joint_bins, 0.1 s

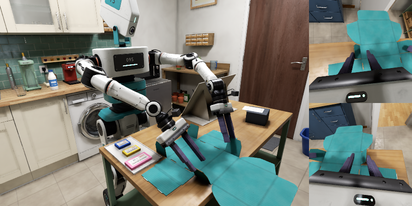R joints 87 13 -117 51 -96 26 53, 756 -84 72, 64 25 -73, 8 -96 -27, 49. L joints 90 18 -116 47 -78 42 38, 735 168 69, 47 -15 -87, 9 -97 22, 48. Torso joints 394. Base. Camera 1118 -525 504, -77 55 -32, 59 80 -4

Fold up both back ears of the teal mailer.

125 129 134 128 134 123 122 97 126 127 133 126 132 126 127 96 128 128 128 128
